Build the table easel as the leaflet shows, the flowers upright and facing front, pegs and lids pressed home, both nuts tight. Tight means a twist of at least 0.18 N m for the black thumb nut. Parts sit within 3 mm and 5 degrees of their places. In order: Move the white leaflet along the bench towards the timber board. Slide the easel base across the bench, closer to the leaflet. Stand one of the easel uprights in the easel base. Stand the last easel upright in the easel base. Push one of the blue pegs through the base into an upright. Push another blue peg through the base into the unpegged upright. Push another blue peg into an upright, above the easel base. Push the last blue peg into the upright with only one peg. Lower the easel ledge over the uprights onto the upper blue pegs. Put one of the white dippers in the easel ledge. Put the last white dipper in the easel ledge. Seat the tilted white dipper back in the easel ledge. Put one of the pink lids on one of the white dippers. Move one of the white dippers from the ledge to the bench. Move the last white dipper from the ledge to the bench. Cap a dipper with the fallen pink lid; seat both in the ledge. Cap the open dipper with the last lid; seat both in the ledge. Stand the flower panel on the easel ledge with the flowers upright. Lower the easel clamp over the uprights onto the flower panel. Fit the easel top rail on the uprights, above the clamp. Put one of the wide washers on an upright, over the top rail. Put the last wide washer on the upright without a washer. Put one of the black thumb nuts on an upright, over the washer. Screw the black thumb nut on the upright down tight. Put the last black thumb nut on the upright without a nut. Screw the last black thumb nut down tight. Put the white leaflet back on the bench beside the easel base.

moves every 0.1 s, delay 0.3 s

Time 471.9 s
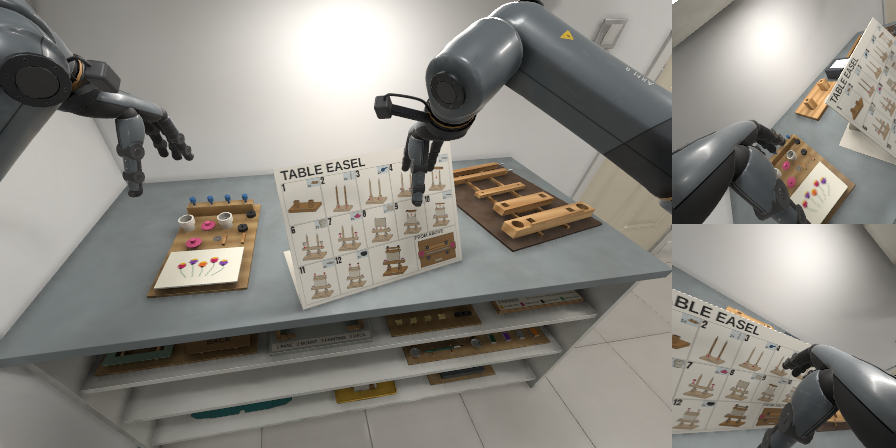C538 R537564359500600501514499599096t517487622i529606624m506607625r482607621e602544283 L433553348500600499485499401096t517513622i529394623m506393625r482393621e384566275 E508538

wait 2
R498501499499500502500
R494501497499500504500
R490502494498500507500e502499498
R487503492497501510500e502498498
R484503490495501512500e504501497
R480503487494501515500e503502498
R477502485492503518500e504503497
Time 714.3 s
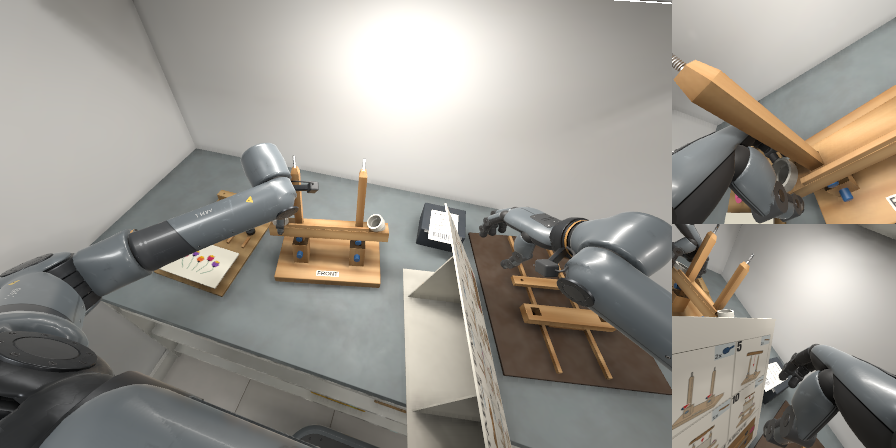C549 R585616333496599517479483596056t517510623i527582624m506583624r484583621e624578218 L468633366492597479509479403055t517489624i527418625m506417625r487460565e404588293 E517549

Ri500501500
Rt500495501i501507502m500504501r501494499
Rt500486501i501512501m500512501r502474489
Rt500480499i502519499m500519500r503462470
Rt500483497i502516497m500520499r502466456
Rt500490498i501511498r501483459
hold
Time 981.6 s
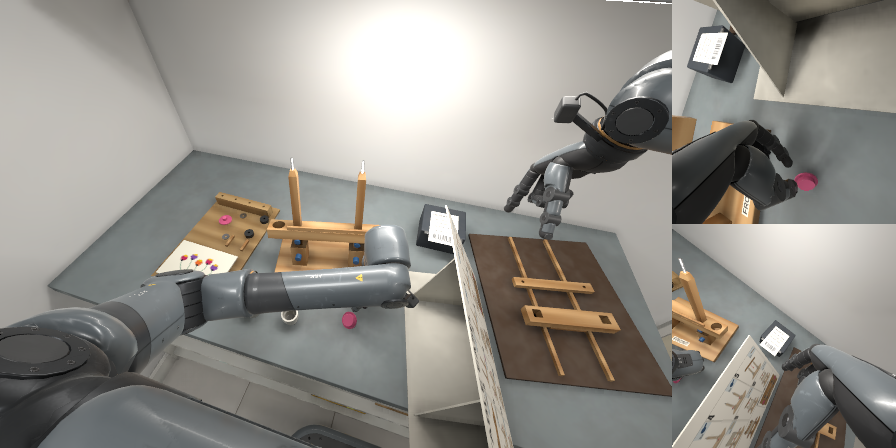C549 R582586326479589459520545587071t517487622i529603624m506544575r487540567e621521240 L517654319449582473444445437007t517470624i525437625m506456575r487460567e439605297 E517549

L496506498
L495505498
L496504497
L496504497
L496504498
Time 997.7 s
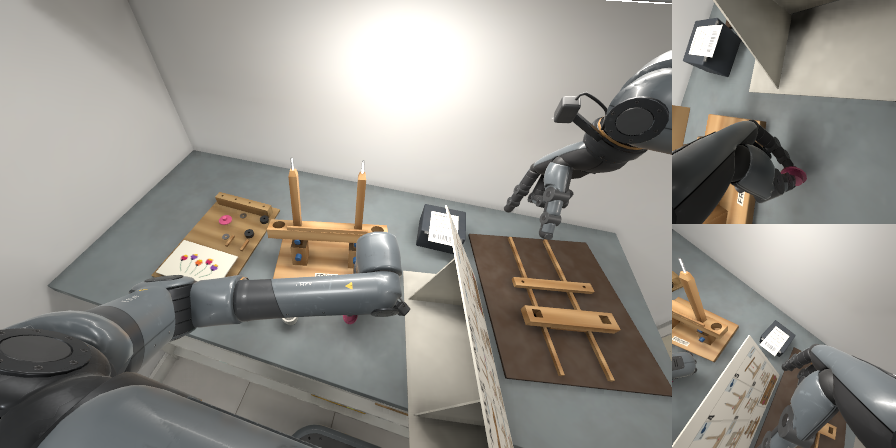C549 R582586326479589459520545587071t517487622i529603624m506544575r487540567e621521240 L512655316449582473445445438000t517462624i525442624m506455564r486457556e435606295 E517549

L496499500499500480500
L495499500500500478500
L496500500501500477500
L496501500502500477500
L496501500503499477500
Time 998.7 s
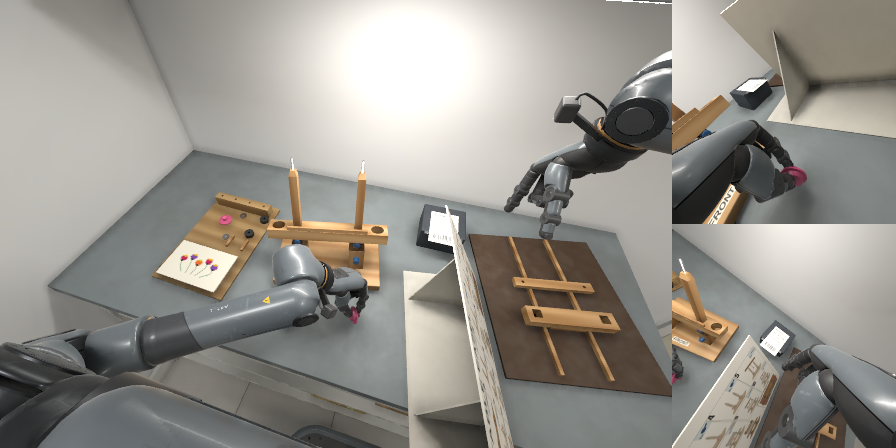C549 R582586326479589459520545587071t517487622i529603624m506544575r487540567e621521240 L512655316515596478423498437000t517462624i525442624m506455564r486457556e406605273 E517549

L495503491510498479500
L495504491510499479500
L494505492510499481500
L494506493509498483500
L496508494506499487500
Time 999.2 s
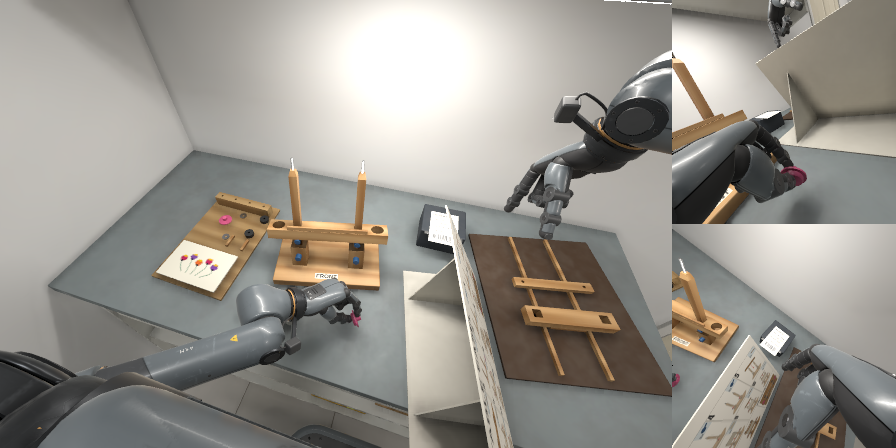C549 R582586326479589459520545587071t517487622i529603624m506544575r487540567e621521240 L510656313553584495433539437000t517462624i525442624m506455564r486457556e397602254 E517549

L497508496504499492500
L499506499502499496500
L500505500
hold
hold
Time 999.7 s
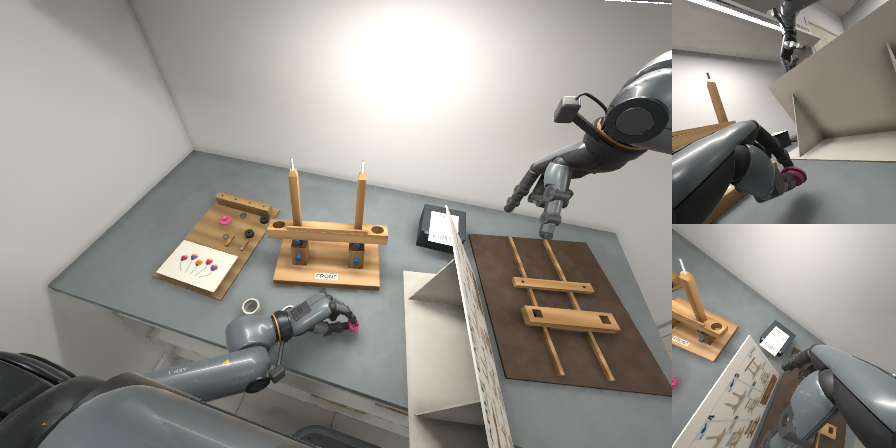C549 R582586326479589459520545587071t517487622i529603624m506544575r487540567e621521240 L508659310572569506446561442000t517462624i525442624m506455564r486457556e395600252 E517549

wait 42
Lt502492497i499507498
hold
hold
hold
hold
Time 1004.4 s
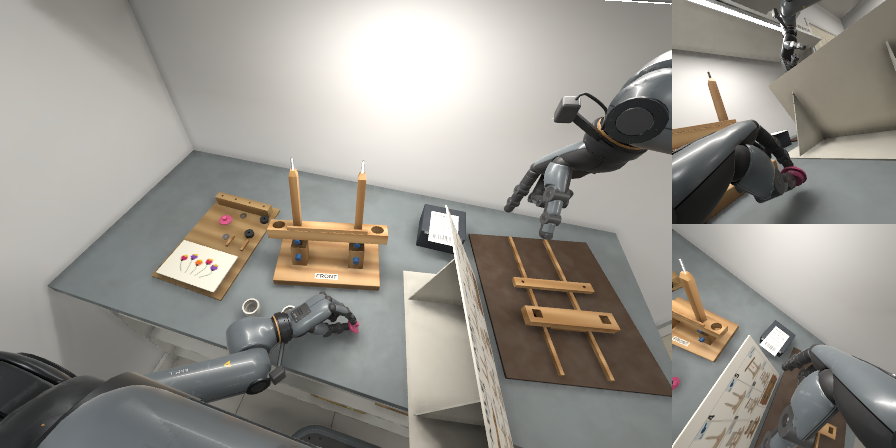C549 R582586326479589459520545587071t517487622i529603624m506544575r487540567e621521240 L509660310572569506447561442000t517462624i525442625m506455564r486457556e395600252 E517549

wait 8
L500502500
L500503500
L500504500
L500505500
L500505500
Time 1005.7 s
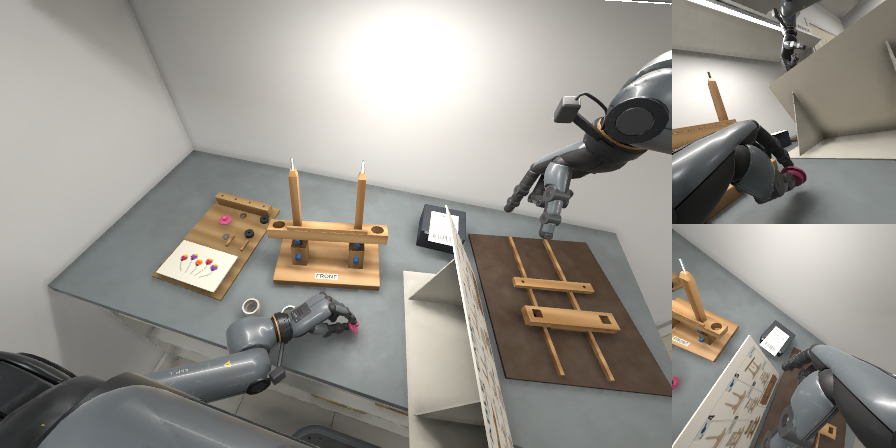C549 R582586326479589459520545587071t517487622i529603624m506544575r487540567e621521240 L509660310572569506447561442000t517462623i525442625m506455564r486457556e396600252 E517549

L500503500
L500502500
hold
hold
hold
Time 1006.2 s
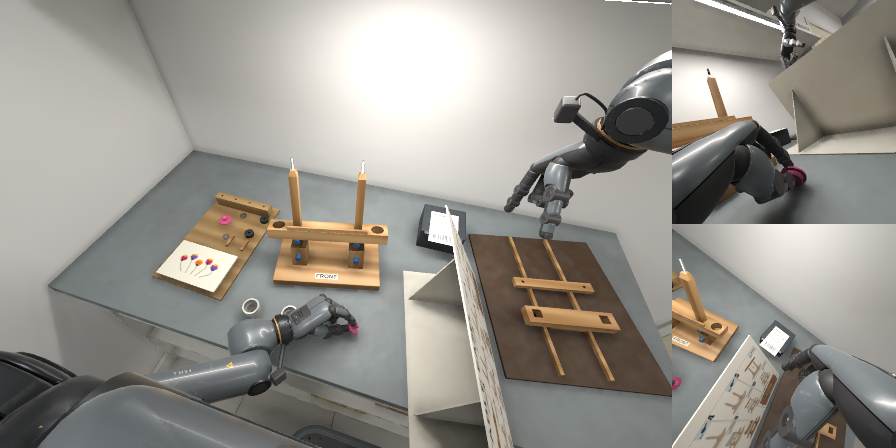C549 R582586326479589459520545587071t517487622i529603624m506544575r487540567e621521240 L509662310572569506447561442000t517462623i525442625m506455564r486457556e396601253 E517549

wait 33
Lt501494498
Lt501497499i500503499
Lt500501500i500499500
hold
Lt500502500i500498500
Lt500502500i500498500
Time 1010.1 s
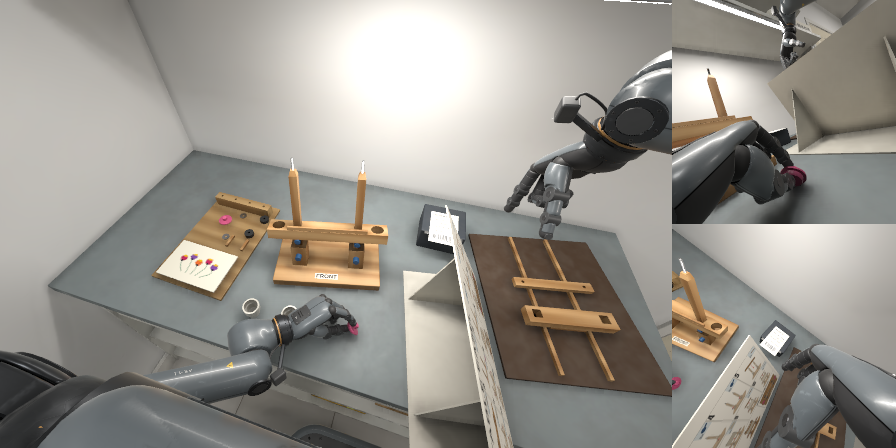C549 R582586326479589459520545587071t517487622i529603624m506544575r487540567e621521240 L509662310572569506447561442000t517462623i525441625m506455564r486457556e396601253 E517549

Lt500504500i500496500
Lt500506500m500501505r500502504
Lt500506500m500502507r500503506
Lm500501507r500502507
Lm500500506r500501506
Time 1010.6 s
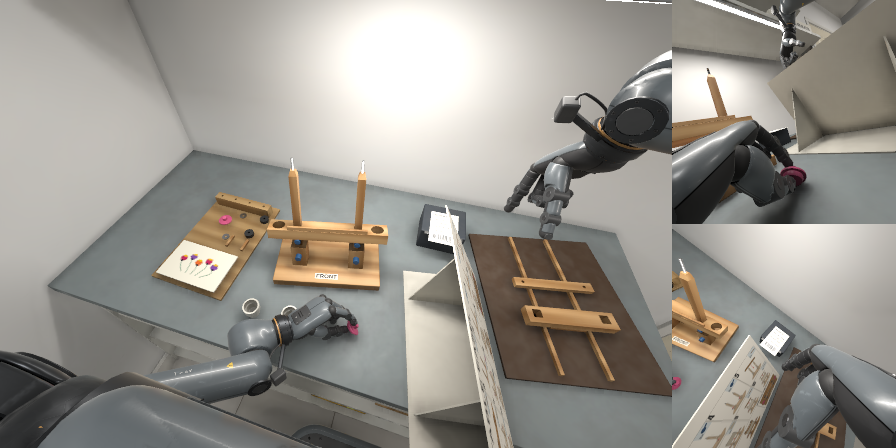C549 R582586326479589459520545587071t517487622i529603624m506544575r487540567e621521240 L509663310572569506447561442002t516465623i525438625m506455564r486457556e396601253 E517549

Lm500499504r500500504
Lr500500503
hold
Lm500500501
hold
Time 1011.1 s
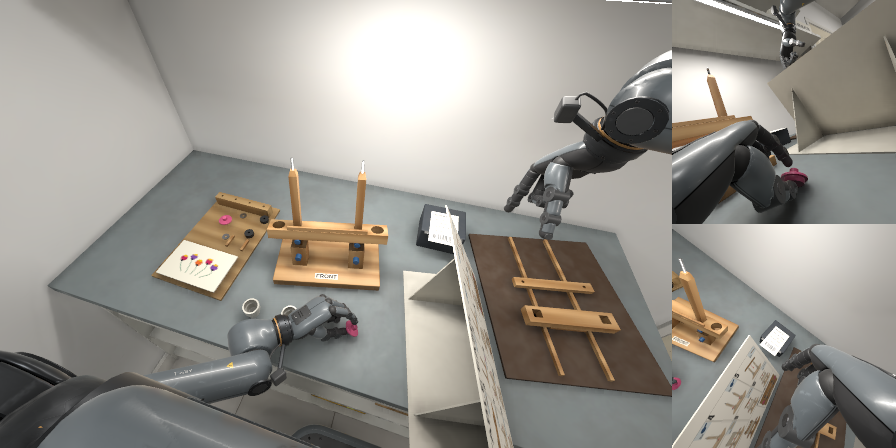C549 R582586326479589459520545587071t517487622i529603624m506544575r487540567e621521240 L509662310572569506447561442008t516471623i525436625m506457573r487460565e396601253 E517549

hold
hold
hold
hold
hold
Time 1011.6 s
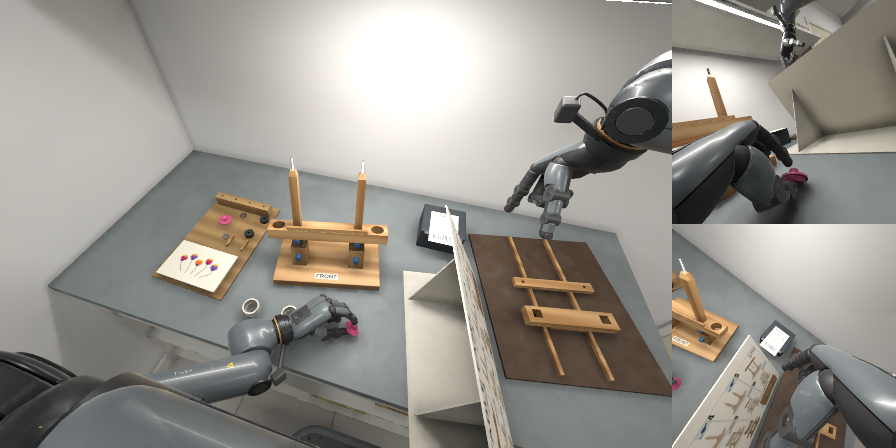C549 R582586326479589459520545587071t517487622i529603624m506544575r487540567e621521240 L509662310572569506447561442009t516471623i525436625m506456575r487460566e396601253 E517549

hold
hold
hold
hold
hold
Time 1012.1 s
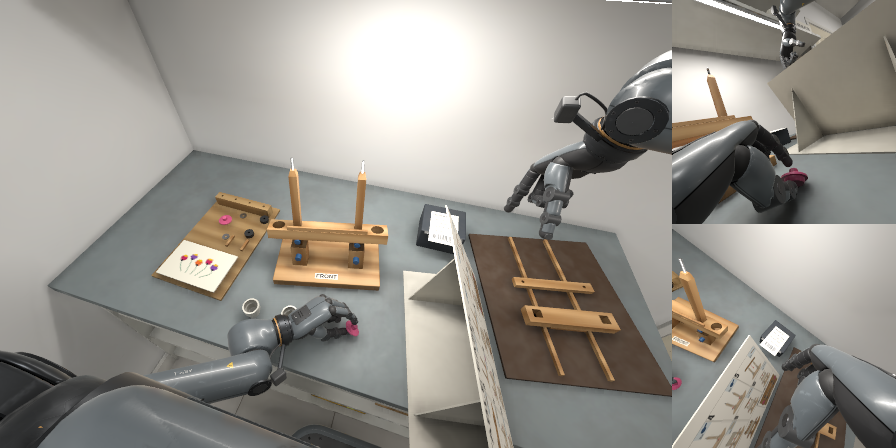C549 R582586326479589459520545587071t517487622i529603624m506544575r487540567e621521240 L509662310572569506447561442009t516471623i525436625m506456575r487460566e396601253 E517549

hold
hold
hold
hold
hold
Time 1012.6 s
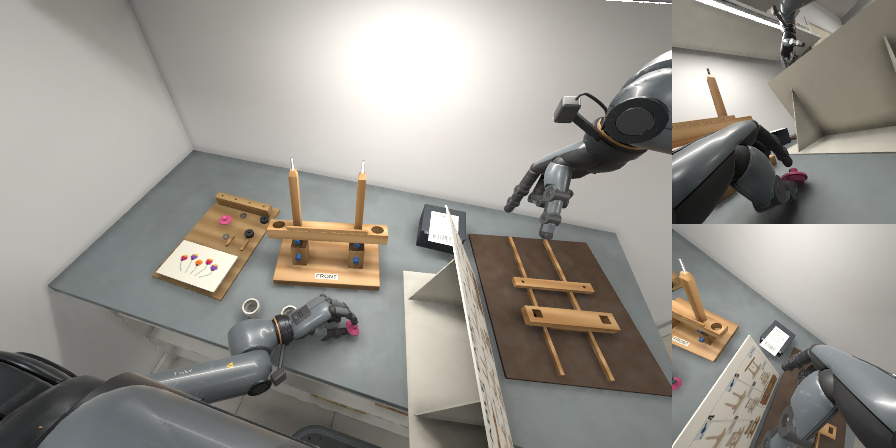C549 R582586326479589459520545587071t517487622i529603624m506544575r487540567e621521240 L509662310572569506447561442009t516471623i525436625m506456575r487460566e396601253 E517549

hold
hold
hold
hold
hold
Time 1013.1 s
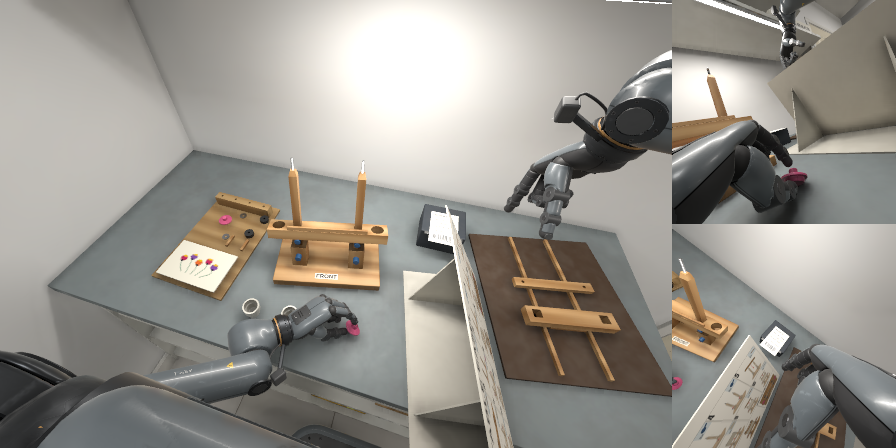C549 R582586326479589459520545587071t517487622i529603624m506544575r487540567e621521240 L509662310572569506447561442009t516471623i525436625m506456575r487460566e396601253 E517549

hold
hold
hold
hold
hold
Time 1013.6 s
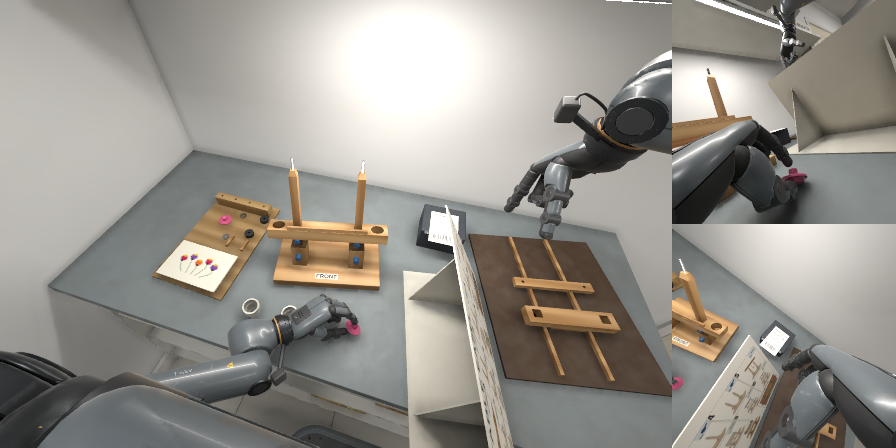C549 R582586326479589459520545587071t517487622i529603624m506544575r487540567e621521240 L509662310572569506447561442009t516471623i525436625m506456575r487460566e396601253 E517549

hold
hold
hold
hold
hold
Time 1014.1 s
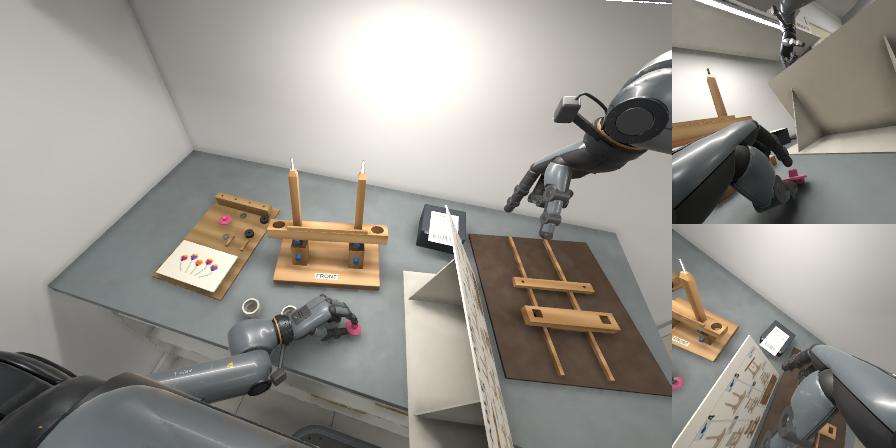C549 R582586326479589459520545587071t517487622i529603624m506544575r487540567e621521240 L509662310572569506447561442009t516471623i525436625m506456575r487460566e396601253 E517549

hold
L499500499
L497500499
L496499499
L495499498
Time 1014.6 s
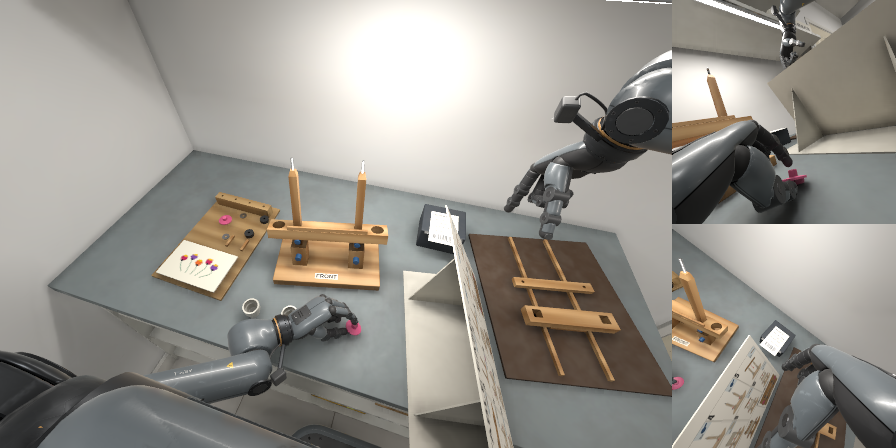C549 R582586326479589459520545587071t517487622i529603624m506544575r487540567e621521240 L509662310572569506447561442009t516471623i525436625m506456575r487460566e396601253 E517549

L495499498
L494499498
L494498498
L493496498
L493494498
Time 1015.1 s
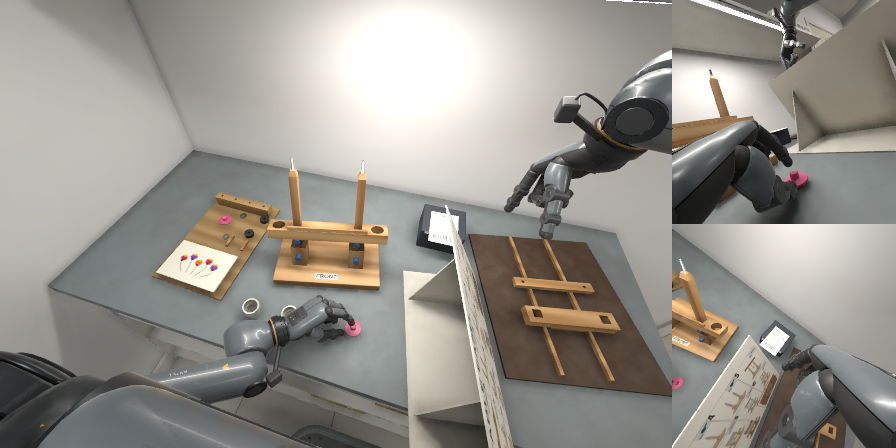C549 R582586326479589459520545587071t517487622i529603624m506544575r487540567e621521240 L506662310572569506447561442009t516471623i525436625m506456575r487460566e395600252 E517549

L494490498
L495486498500501500500
L497482498
L498480499499501502500
L499482500497502505500
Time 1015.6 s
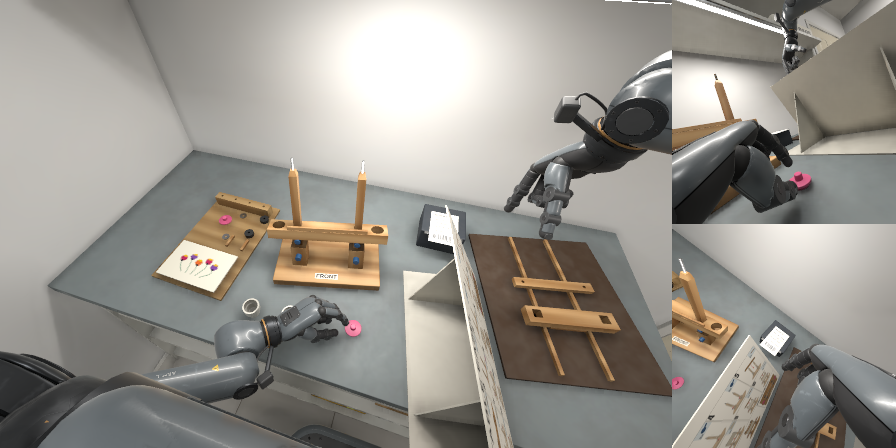C549 R582586326479589459520545587071t517487622i529603624m506544575r487540567e621521240 L503659309572569506447561442009t516471623i525436625m506456575r487460566e392596251 E517549

L500485501496504508500
L501489502494506511500
L502492502492506514500
L502494502492507515500
L502495502492507515500
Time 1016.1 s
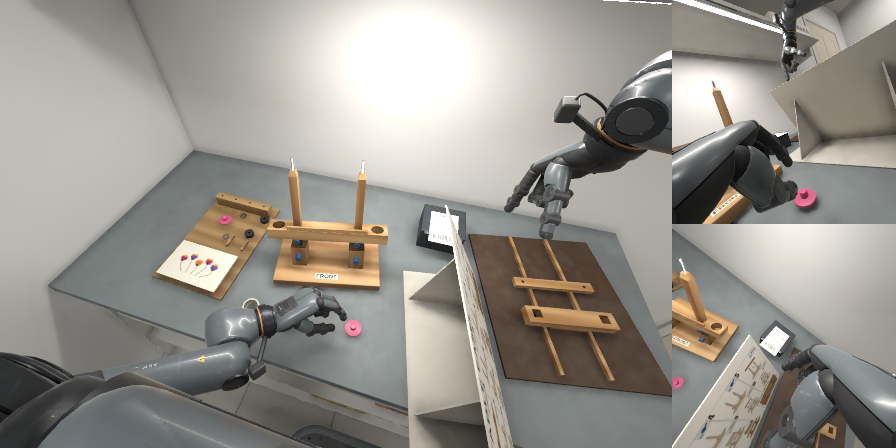C549 R582586326479589459520545587071t517487622i529603624m506544575r487540567e621521240 L502650308567574501440555442009t516471623i525436625m506456575r487460566e387590252 E517549

L502495503492507515500
L503494503492507515500
L502494503492507515500e508484536
L502495502492507515500e510488532
L503495501492507515500
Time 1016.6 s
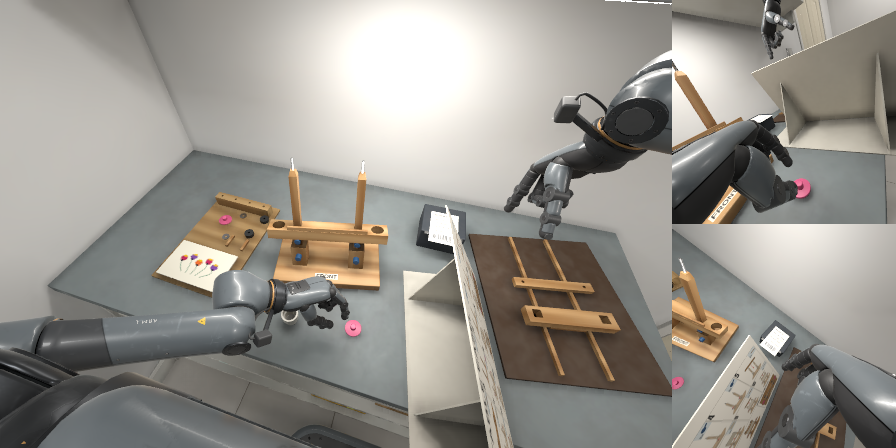C549 R582586326479589459520545587071t517487622i529603624m506544575r487540567e621521240 L502647308543588481421527445009t516471623i525436625m506456575r487460566e386580270 E517549

L503495502492506515500
L503496502492506515500
L504496501494506514500
L504497501499504511500
L505499501505501509500
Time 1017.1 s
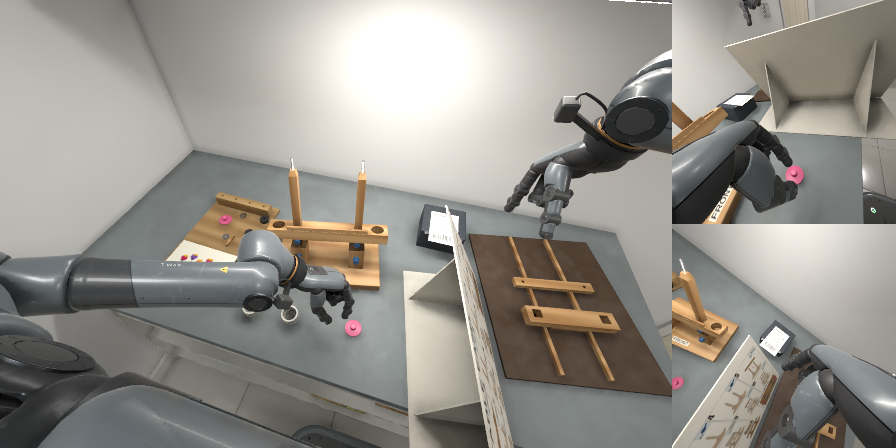C549 R582586326479589459520545587071t517487622i529603624m506544575r487540567e621521240 L502645308513592464411495455009t516471623i525436625m506456575r487460566e392574287 E517549

L505500500511499506500
L506501499515497504500
L506503499517496503500
L507503499517496502500
L507503500518497502500
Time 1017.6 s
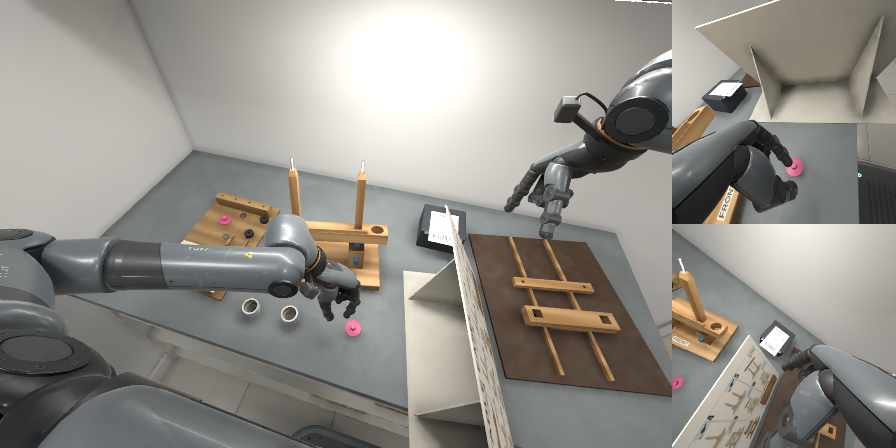C549 R582586325479589459520545587071t517487622i529603624m506544575r487540567e621521240 L503644309493594466412478458009t516471623i525436625m506456575r487460566e399577294 E517549

L507503500518497503500
L507503499518496503500
L507503499518496502500
L507503500516497502500
L506503500514497502500
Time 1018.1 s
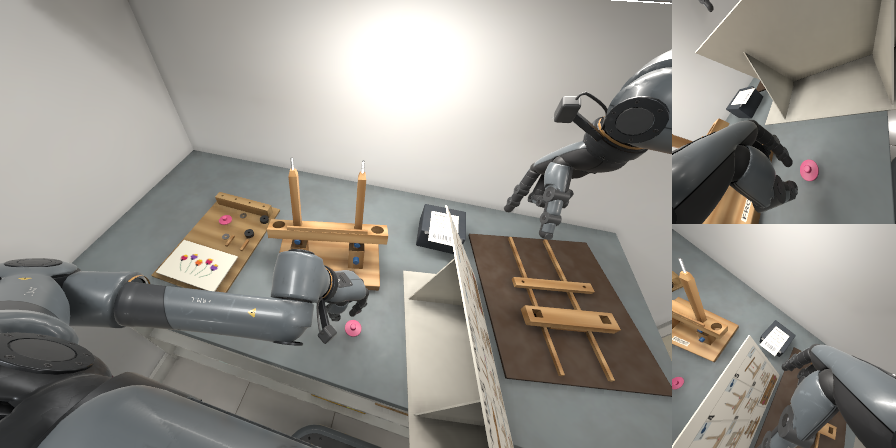C549 R582586326479589459520545587071t517487622i529603624m506544575r487540567e621521240 L507646310489599497416490447009t516471623i525436625m506456575r487460566e402588290 E517549

L504501500510498501500
L502501500506499501500e504504500
hold
L501500500501500500500
hold
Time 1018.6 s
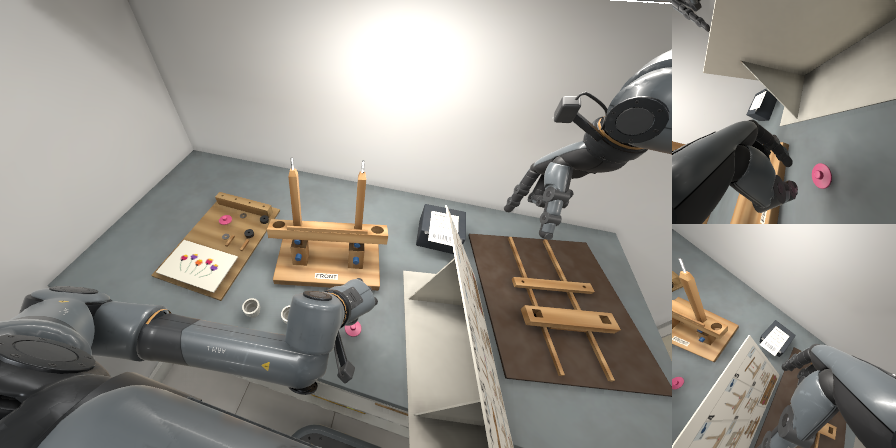C549 R582586326479589459520545587071t517487622i529603624m506544575r487540567e621521240 L510647311485596523420502440009t516471623i525436625m506456575r487460566e407597286 E517549

L500500500
hold
hold
L499500500
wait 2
L500500501
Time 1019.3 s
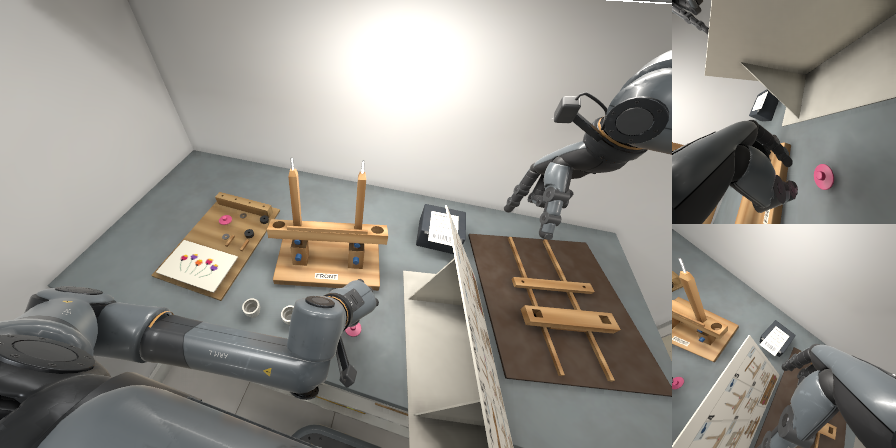C549 R582586326479589459520545587071t517487622i529603624m506544575r487540567e621521240 L510647311485595526420504440009t516471623i525436625m506456575r487460566e408598286 E517549

hold
L500500500
hold
hold
hold
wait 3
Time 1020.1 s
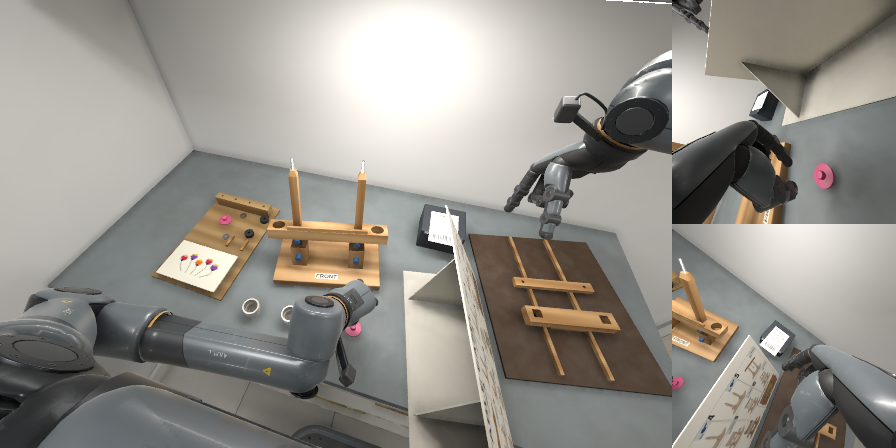C549 R582586326479589459520545587071t517487622i529603624m506544575r487540567e621521240 L510647311485595526420504440009t516471623i525436625m506456575r487460566e407598286 E517549

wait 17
Lt500502501i500498501
Lt500510502i501488502
Lt500524502i502474502
Lt500534499i503466499
Lt501531496i503472496
hold
hold
Lt500504499
hold
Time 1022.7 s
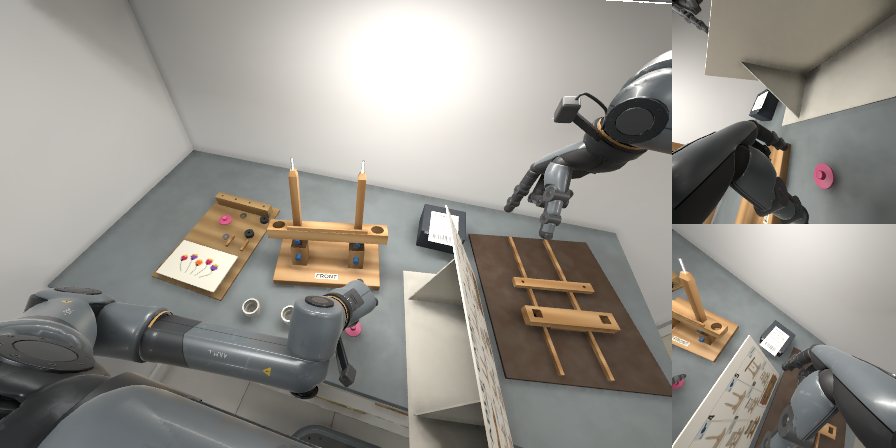C549 R582586326479589459520545587071t517487622i529603624m506544575r487540567e621521240 L510647311485595526420504440059t516504624i528401626m506456575r487460566e407598286 E517549

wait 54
Lt500497501i500499499
L500501500t500487502i500504500
Lt500483500i499509500
L500502500t500485496i499508499
L500504500t500488490
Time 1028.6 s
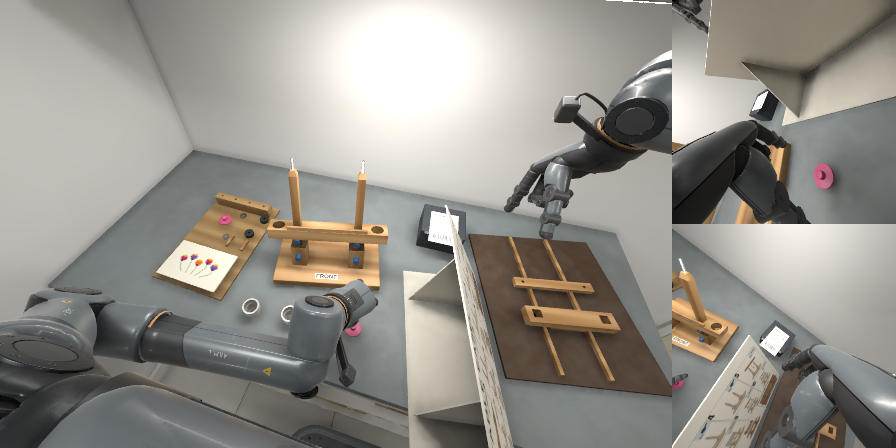C549 R582586326479589459520545587071t517487622i529603624m506544575r487540567e621521240 L510647311485595526420504440067t517512622i528400625m506456575r487460566e407598286 E517549

L500505500t500488486i500506493
L501505500t500489489i499510486
L501505499t500489493i499511485
L500505499t500490498i499510490
L500505500t500494499i499511496
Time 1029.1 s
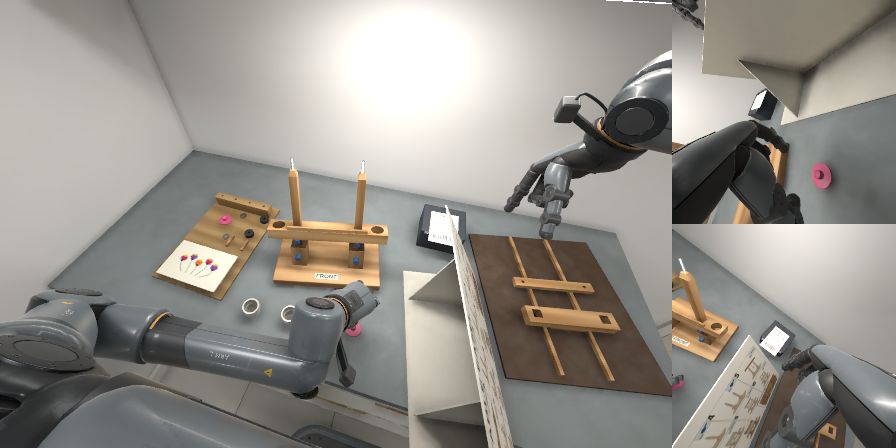C549 R582586326479589459520545587071t517487622i529603624m506544575r487540567e621521240 L510649311485595526420504440035t517487612i527414622m506456575r487460566e408598286 E517549

L501506500t500497500i499510499
L501505500t500499500i500505500
L501505500i500503500
L500505500i500501500
L500505500t500502500
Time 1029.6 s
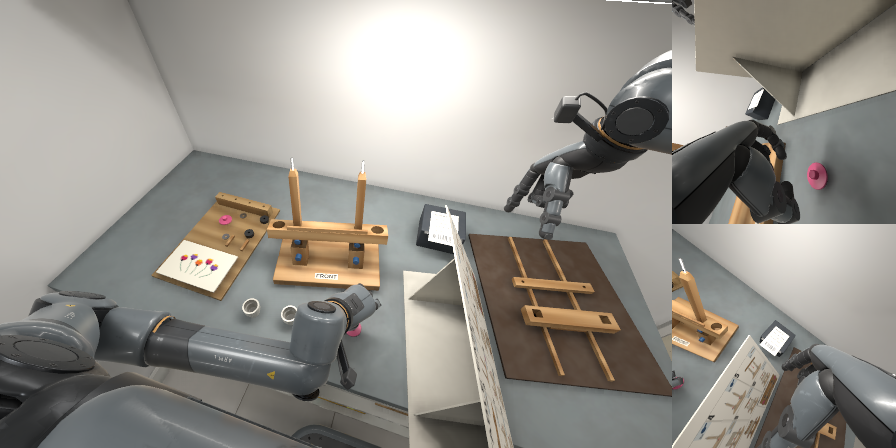C549 R582586326479589459520545587071t517487622i529603624m506544575r487540567e621521240 L511652311485595526420504440016t517477608i526432609m506456575r487460566e408599285 E517549

L501505500t500499499i500503499m500500499r500500499
L501505500t500498500i500500501m500500501r500500501
L500505500t500498500i500501500m500500499r500500499
L500506500i500499500m500500501r500500501
L500506500i500499500
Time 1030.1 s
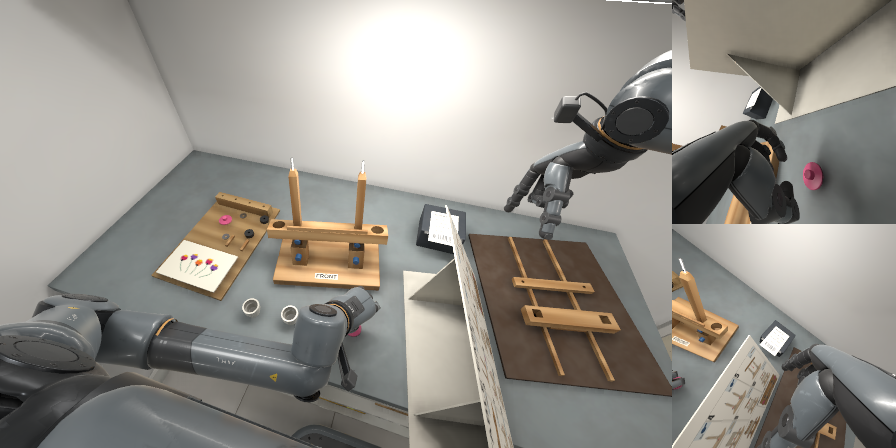C549 R582586326479589459520545587071t517487622i529603624m506544575r487540567e621521240 L511655311485595526420504440014t517476607i526434608m506456574r487460566e409600284 E517549

L500505500
L500505500
L500505500
L500506500
L500506500
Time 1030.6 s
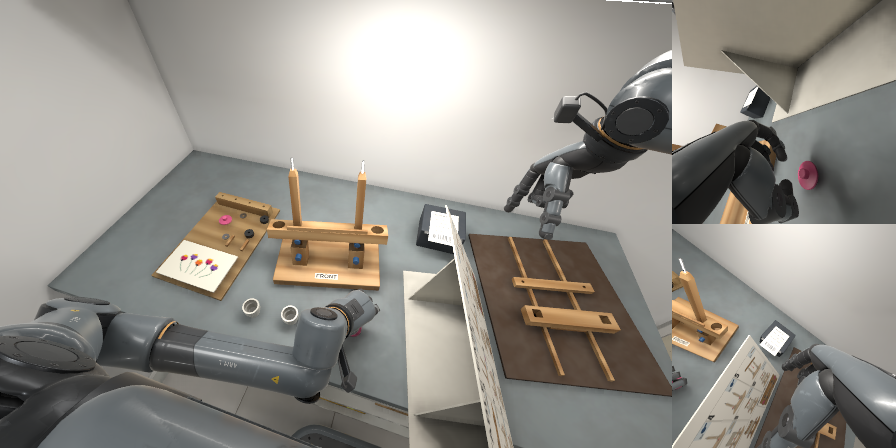C549 R582586326479589459520545587071t517487622i529603624m506544575r487540567e621521240 L511658311485595526420504440013t517475608i526433609m506456575r487460567e409601284 E517549

L500506500
L500507500
L500509499e501500501
L500510499
L500509500
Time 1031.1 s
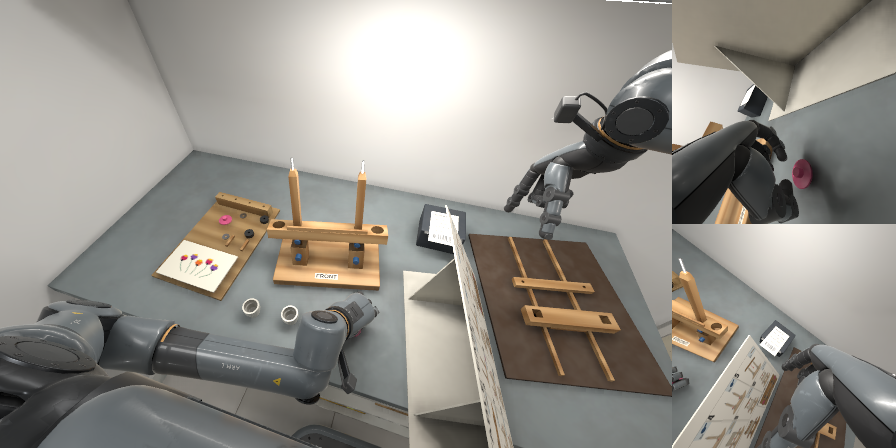C549 R582586326479589459520545587071t517487622i529603624m506544575r487540567e621521240 L511662311485595526420504440013t517475608i526433609m506456575r487460567e410602283 E517549

L500508500
L499506500
L500503500
L500501500
hold
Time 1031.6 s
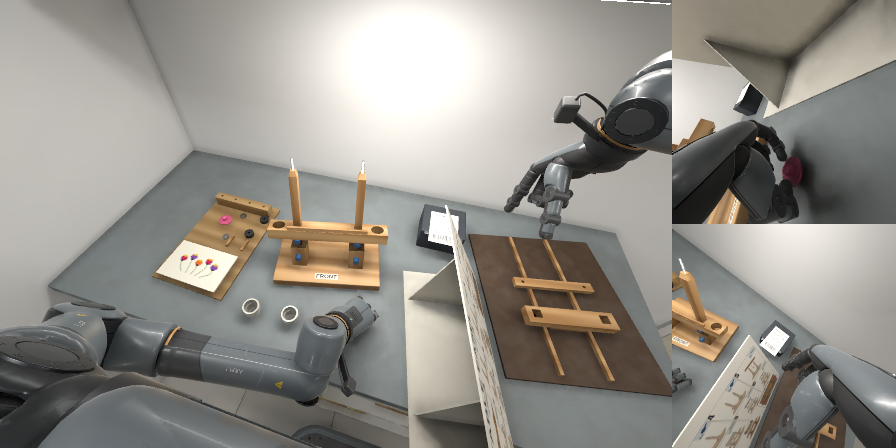C549 R582586326479589459520545587071t517487622i529603624m506544575r487540567e621521240 L511667311485595526420504440013t517475608i526433609m506456575r487460567e410603283 E517549

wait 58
L500500501
L501501502t500497500i500503500
Lt500495500i500505500
Li500505500
Li500505500
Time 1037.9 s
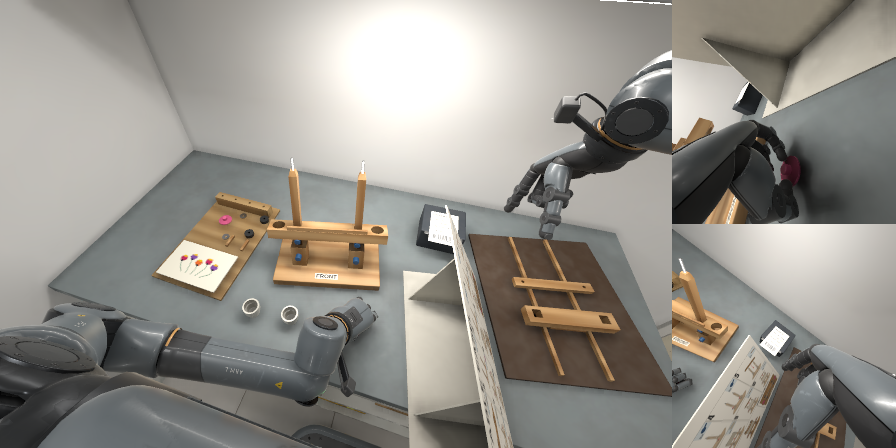C549 R582586326479589459520545587071t517487622i529603624m506544575r487540567e621521240 L511667311485595526420504440013t517475608i526433609m506456575r487460567e411603282 E517549

Li500505500
Lt500498500i500505500
Lt500498500i500505500
Lt500502500i500505500
Lt500500499i500501499m500500499
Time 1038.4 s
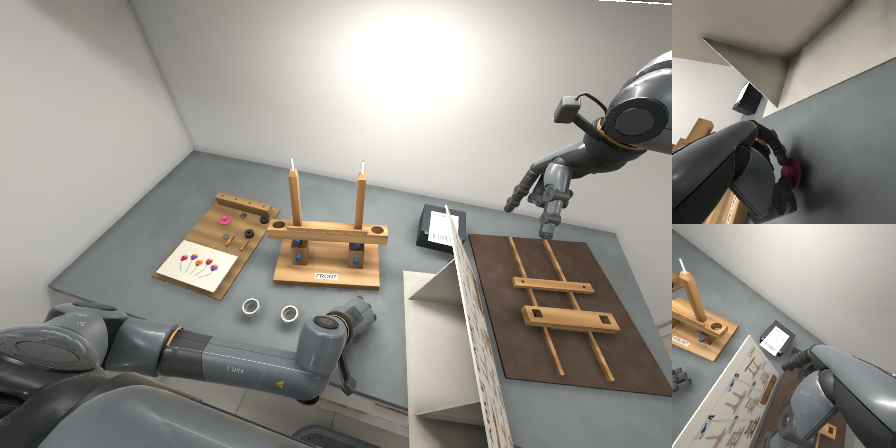C549 R582586326479589459520545587071t517487622i529603624m506544575r487540567e621521240 L512667312485595526420504440004t517470608i525441609m506456575r487460567e411603283 E517549

Lt501496498i500501498m500500498r500500498
Lt501493497i500502498m500500497r500500497
Lm500500497
Lt501496499m500500497r500500497
Lt500498500i500502500m500500497r500500497
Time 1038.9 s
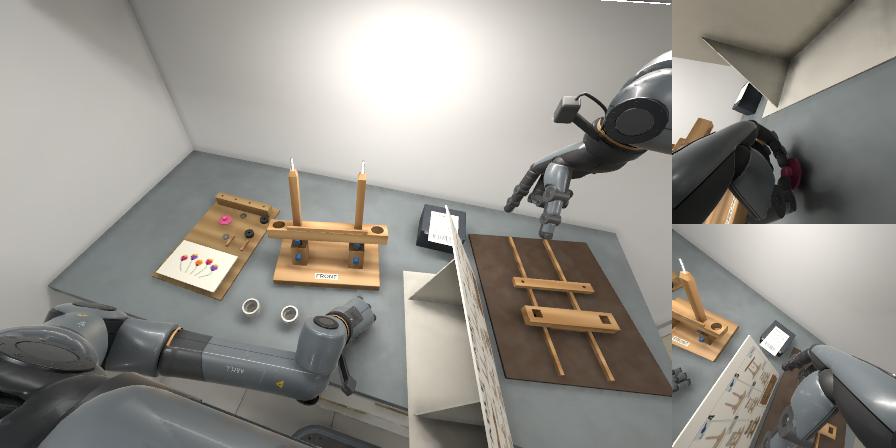C549 R582586326479589459520545587071t517487622i529603624m506544575r487540567e621521240 L512667312485595526420504440003t517469607i525444608m506456574r487460566e411603282 E517549

Lm500500497r500500497
Lm500500497r500499498
hold
hold
L500498500
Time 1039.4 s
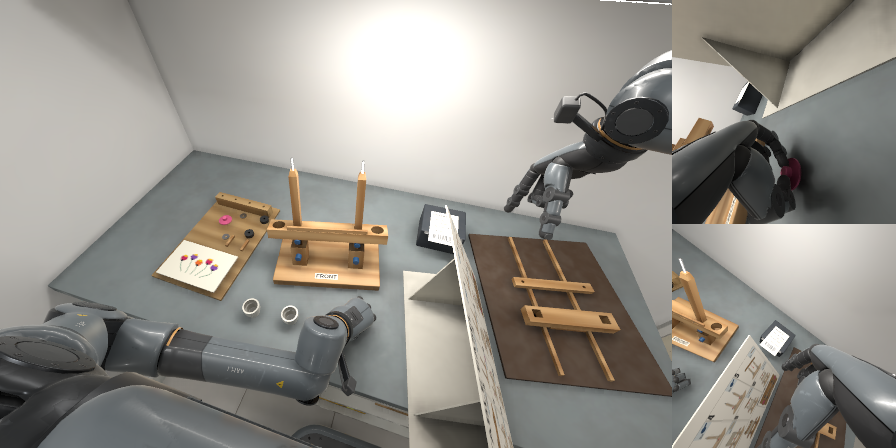C549 R582586326479589459520545587071t517487622i529603624m506544575r487540567e621521240 L512667312485595526420504440002t517469607i525444609m506456569r487460561e411603282 E517549

L500496500
L499491502499500500500
L498486504
L496483510496498502500
L492483518493497503500
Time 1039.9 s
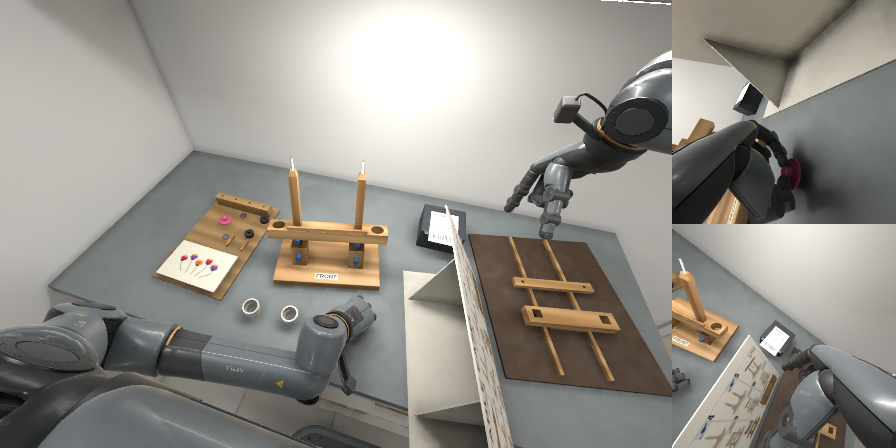C549 R582586326479589459520545587071t517487622i529603624m506544575r487540567e621521240 L511666312485595526420504440002t517469607i525444609m506456568r487459561e411603283 E517549

L486485527490499502500t501498499m500500501
L479489534488500500500
L474490533490503495500
L469491527494505490500i500503498
L463492516500506488500t501497499m500500499r500500499
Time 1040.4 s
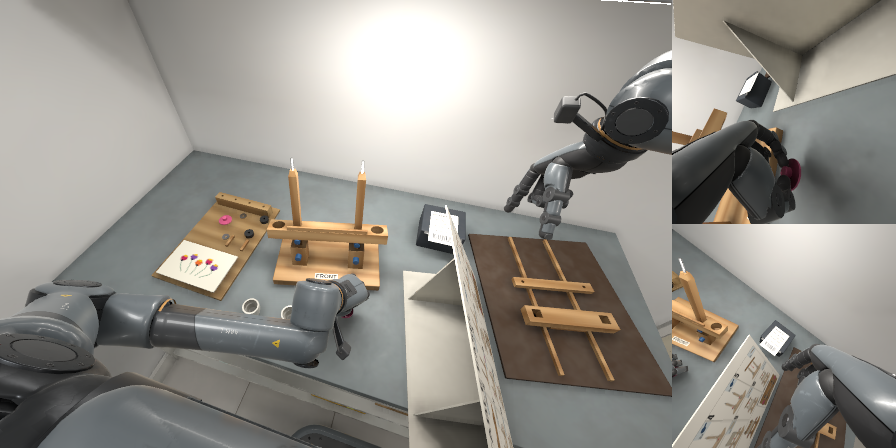C549 R582586326479589459520545587071t517487622i529603624m506544575r487540567e621521240 L506658321482597513421494439002t517469607i525444609m506456568r487459561e408596288 E517549

L460493504505506489500t501496499i500504498m500500498r500499498
L460495490509503494500m500500497
L462497480510499500500t501495499i499505498m500500497r500499498e475481463
L469500474509495506500t501495498r500499498e483490467
L477503474508493509500t501494498i499506497m500499498e491500474
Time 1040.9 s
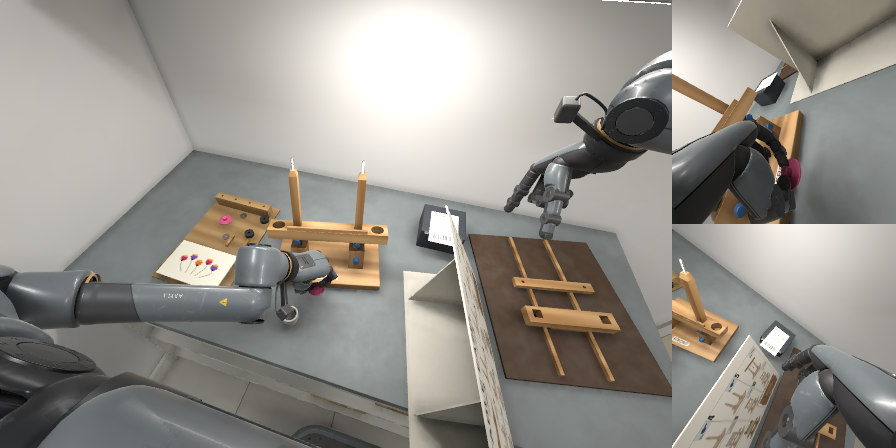C549 R582586325479589459520545587071t517487622i529603624m506544575r487540567e621521240 L488654330499599512416506446002t517468607i525444609m506456567r487458559e391577283 E517549

L486506480506494508500e496506482
L492508488504496506500
L497507495t502495498i500505497r500500499
L499505498t502497499i500503498r500501500
Lm500501502r500501502
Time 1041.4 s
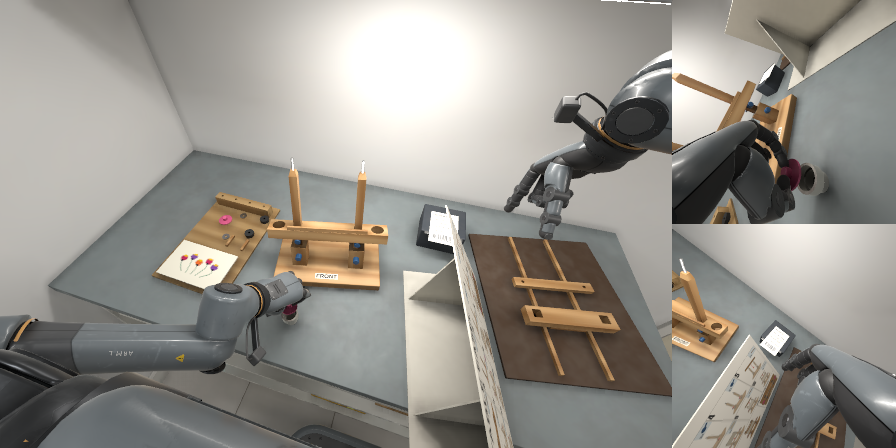C549 R582586326479589459520545587071t517487622i529603624m506544575r487540567e621521240 L475654319488596526420506440002t516468608i525444609m506455564r486457557e383573268 E517549

L500501500m500501503r500501503
Lm500501503
Lm500500502r500501502
hold
hold
